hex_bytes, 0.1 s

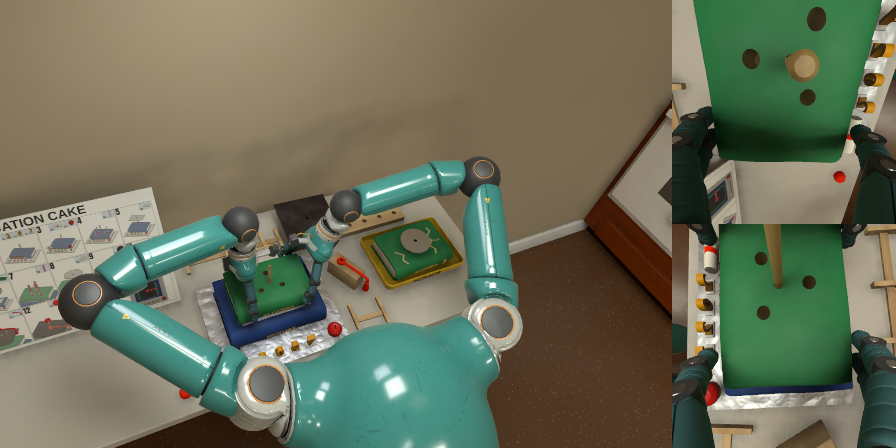R 12 1010 693, -41 89 -18, -41 -1 91, 126, tips 0 -73 146, 12 71 148, -12 72 147. L -106 1008 640, 0 100 -1, 41 -1 -91, 126, tips 0 74 146, 12 -71 147, -12 -71 147. Base. Camera 1133, 8 76 65, 99 -11 0

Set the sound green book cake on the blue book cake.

7FC8018038008008001B98008008008008008008008008008008008008008008001A38008107FE800800800800815801800800800
